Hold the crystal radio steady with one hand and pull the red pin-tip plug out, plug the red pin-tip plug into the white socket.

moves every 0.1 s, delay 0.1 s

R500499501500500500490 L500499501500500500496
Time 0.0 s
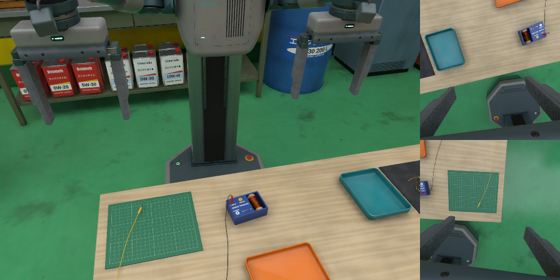C540 R443585366500600500401500490128e391531434 L564593400500600500401500489128e633539448

R504501502499499500500 L499502500499502501500
R509504503498497499481 L497506497497506502494
R521512506496493498500 L493514493495511503500
R533521509495490497490 L489524488493517504496
R544528511494488497500 L485532484491521505500
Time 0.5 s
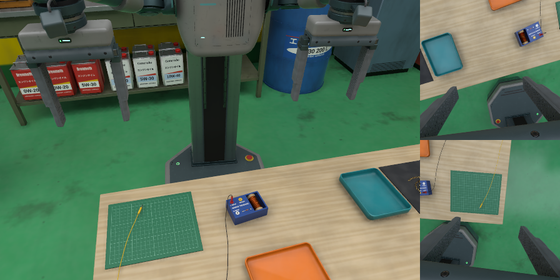C540 R446587367501600498401501486098e391531434 L563596398498600497400498496115e634540448

R550533512493487496490 L482537481490523506496
R553535513493486496500e508513489 L481539481489523507500
R553535513493486495490e509513489 L480539481489523507495
R553536513493486495500 L480539482489524507500
R552536512493486495490 L480539482489524507495
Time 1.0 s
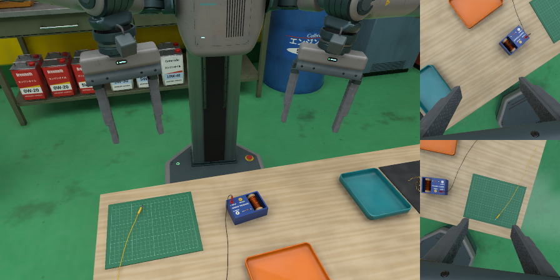C540 R467602372507599489406503466078e393537430 L555612390486598486405491530106e636554445

R552537511492486495500 L480539483489524507500e504533499
R552538511492486496490 L479539483489523507496
R551539511493486496500 L479539484489523507500
R550540510493486496490 L479539485489524507496
R548542509493486495500e521523483 L479539486489524507500
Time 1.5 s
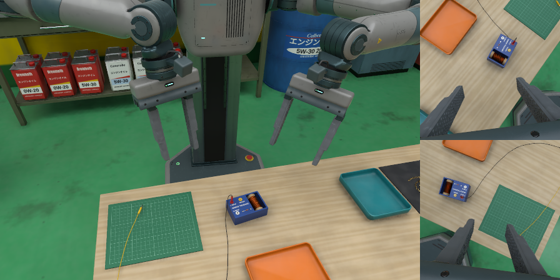C540 R487617375515597481414503449048e400544424 L547627383472594479421489560093e637567445

R547544508493486495490 L479539486489524507495
R545545506492486495500 L478539487489523506500
R543547504492486495490 L478539488489523506496
R537545501492486495500 L479536490489523507500
R530541499492486496500 L481531492489523507500
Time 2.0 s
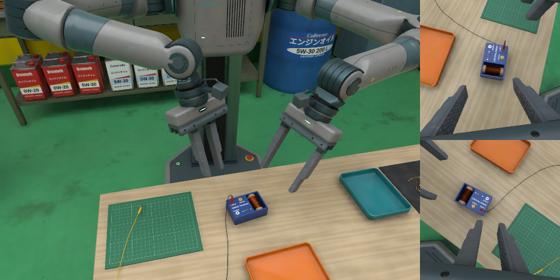C540 R503633377524594476424502435028e406552419 L540641378458588478442493581084e636578444

R521532498493487496500 L485523495489521506500
R514523498494489497500 L489516498491518505500
R507514499496492497500 L493509500493513504500e498512501
R503507500 L496504500
hold
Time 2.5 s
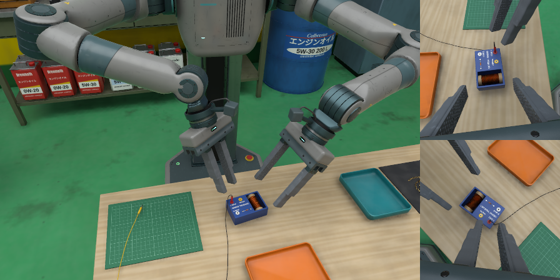C540 R510644376532591473435500424028e409562416 L535650376446582481466500594084e635588446

hold
L500499501500500500500
hold
hold
L499499501
hold
R500498502 L498498502
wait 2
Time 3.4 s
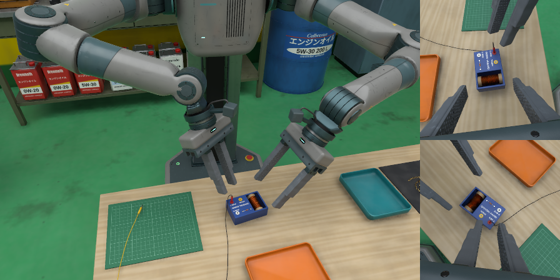C540 R510645376532591473436500424028e409562416 L534650376446582481466500594084e635588445

hold
L499500501
R501502499 L497504500
R503506497 L494508499
R506512495 L490515497
R507517494 L486520496
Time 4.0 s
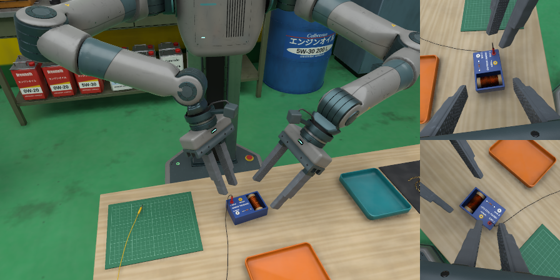C540 R511646375532591473436500424028e410563416 L533652376446582481466500594084e633590445

R508519494 L485523495
R507518495 L485522495
R505514496e511507496 L488517497
R504510498e508504497 L492511498
R502505499e506501498 L495506500
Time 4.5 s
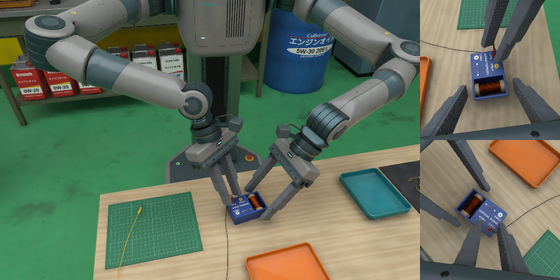C540 R513653373532591473436500424028e413567414 L528659374446582481466500594084e629594443

R501501500499500500500e502504499
Re503504499
L500499500500500500460
L500499501500500500460
L500499501500500500460
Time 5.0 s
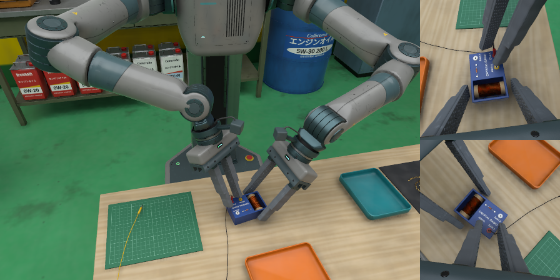C540 R514654372532591472436500423028e414567414 L527661374446582481466500594062e628595442

L500499501500500500490
L500499501500500500490
L500500501500500500490
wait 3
R500500501500500500472
hold
hold
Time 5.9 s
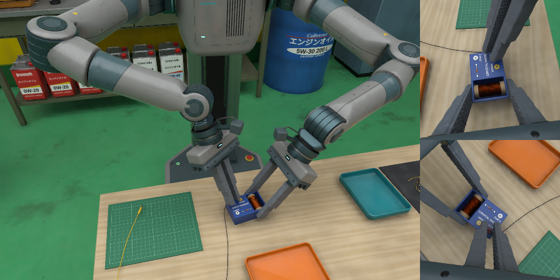C540 R514654372532591472436500423004e414568414 L527661374446582481466500594060e628595442

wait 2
R500498501
R500496500
R500494501
R500491500
R500489501
R500488501
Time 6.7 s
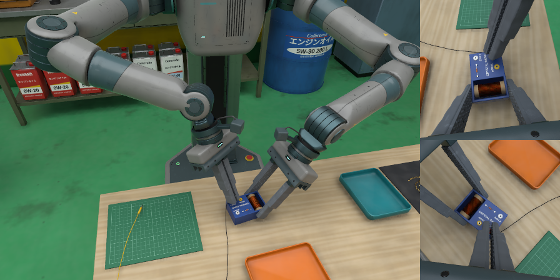C540 R514653372532591473436500423004e414567414 L527661374445581481466500594060e628595442

R499489501
R499492501
hold
hold
hold
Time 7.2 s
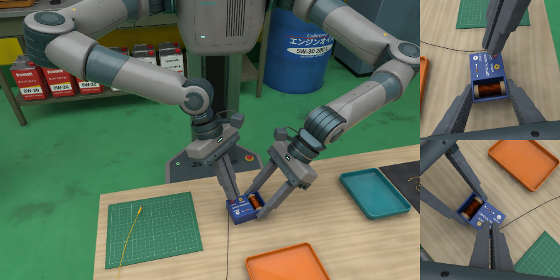C540 R514649372532591472436500424004e413565414 L527661374446582481466500594060e628595442

hold
R501499496
R503499491
R507499484
R509500480
R508502480
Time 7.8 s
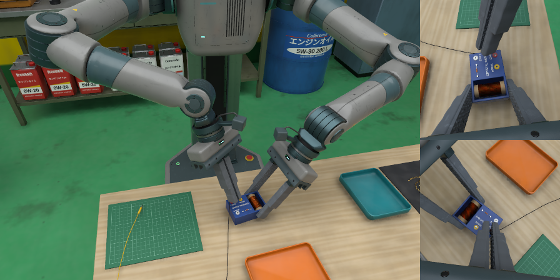C540 R515649369532591473436500424004e415565414 L527661374446582481466500594060e628595442

R506503485
R503502491
hold
hold
hold
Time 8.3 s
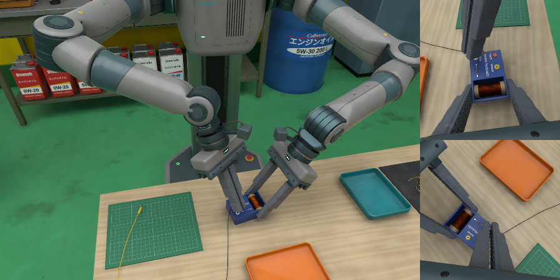C540 R517650364532591472436500424004e418567413 L527661374446582481466500594060e628595442

hold
R501500500
hold
R501502501
R500503501
R500504501
R500505501
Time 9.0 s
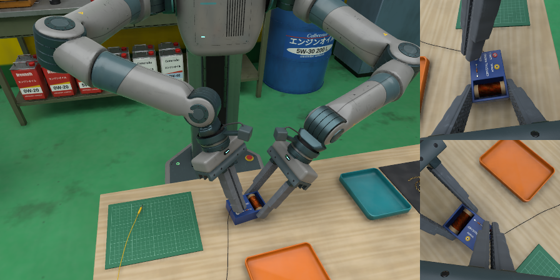C540 R517651364532591472436500424004e419567413 L527661374446582481466500594060e628595442

R500506501
R500508501
R500508501
R500508501
R500507501
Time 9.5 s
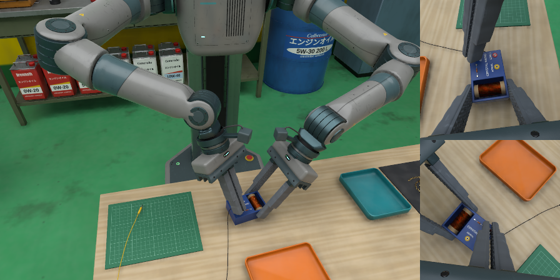C540 R517653364532590472436500423004e419568413 L527661374446582481466500594060e628595442

hold
R500500501
R500498501
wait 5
R500497501
hold
hold
R500497501500500500525 L499500501500500499524
hold
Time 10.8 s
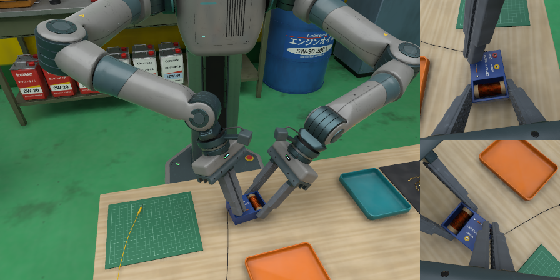C540 R517654364532591473436500424004e419569412 L527661374446582480466500594060e628595442

hold
L500499500
R499498501 L501497501
R497494503 L503494502
R494486505 L508486504
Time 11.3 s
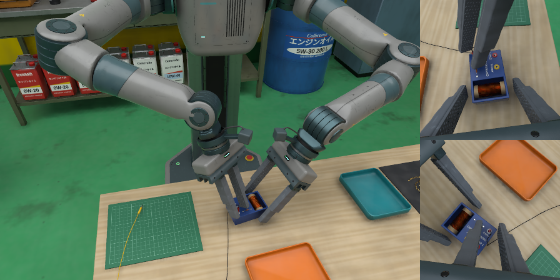C540 R517653364532591473436500424029e419568412 L527661374446582481466500594084e628595442

R491475507e489483504 L513477506
R487465508 L518467508
R483457509 L522459510e520478509
R479452509 L524453510e521473510
R478449508 L524451510
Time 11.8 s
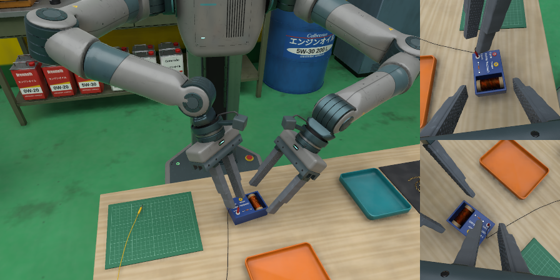C540 R513642366532591472436499424029e413560415 L533650376446582480466501594084e635588445

R479453506 L521454509
R482461504 L517462507
R488474503 L511474506
R493485501500500500500 L506485503
R497493501
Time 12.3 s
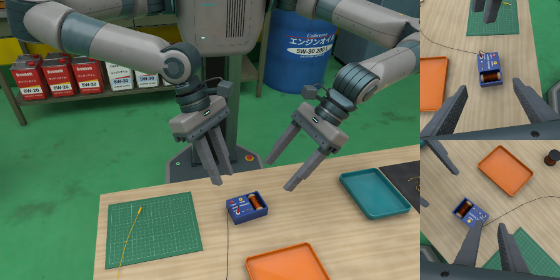C540 R506627368532591472436500424029e406552419 L540636379446582480466501594084e640581449

hold
hold
hold
hold
hold
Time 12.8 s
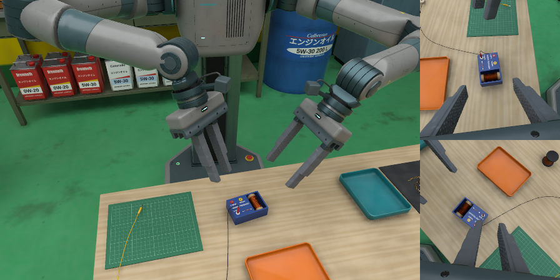C540 R506626368532591472436500424029e406552419 L541635379446582481466500594084e640581449

L500499501
R499500501
hold
hold
L500499501
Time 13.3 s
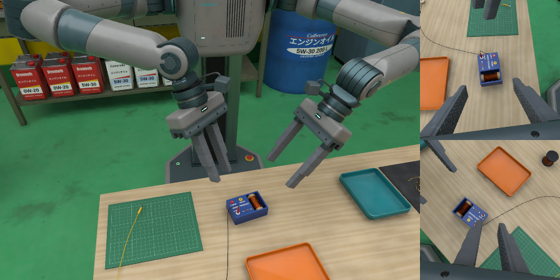C540 R505626368532591472435500424029e406552419 L541635379446582481466500594084e640581449

hold
hold
hold
hold
R500499501
done
